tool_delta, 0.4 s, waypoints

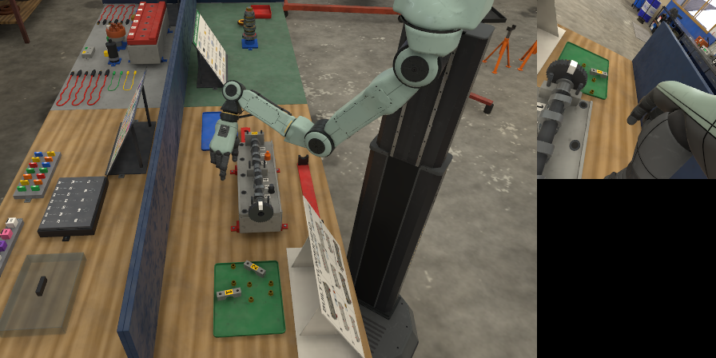R -121 1016 1181, 1 100 0, -34 1 -94, 57, tips 20 4 148, 20 108 150, 8 53 90, -13 48 80. Base. Camera 1247, 1 67 74, 100 -2 0

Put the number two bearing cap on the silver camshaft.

R528601543500503449501t500500500i500500500m500500500r500500500 B500500500
